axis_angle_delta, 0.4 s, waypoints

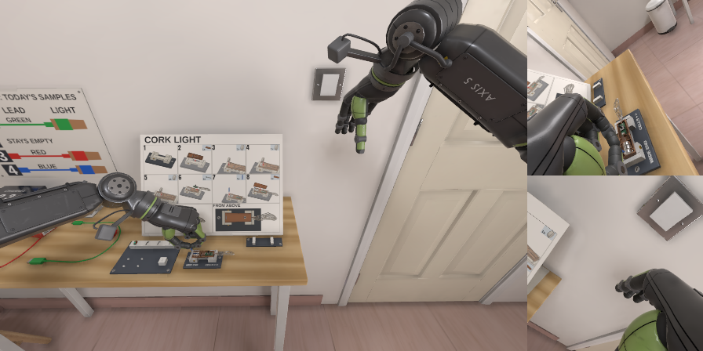R 550 -204 1108, 0 0 -100, 100 0 0, 96, tips 15 -12 123, 21 106 124, 4 106 125, -13 107 122, -28 104 102. L 471 175 842, 1 -14 -99, -8 99 -14, 0, tips 18 -39 106, 19 -51 108, 6 -45 64, -10 -41 58, -22 -41 53. Base. Camera 113 -2 1275, 85 -2 -52, -2 -100 0

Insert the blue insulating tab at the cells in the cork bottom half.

right position: 0.0 0.0 0.0; thumb: 0.0 0.0 0.0
left position: 0.1 -0.1 -0.3; rotation: -0.84 -0.51 0.19 0.1; thumb: 0.1 -0.4 -0.2; index: 0.1 0.4 -0.2; middle: 0.0 0.0 0.0; ring: 0.0 0.0 0.0; little: 0.1 0.1 0.1
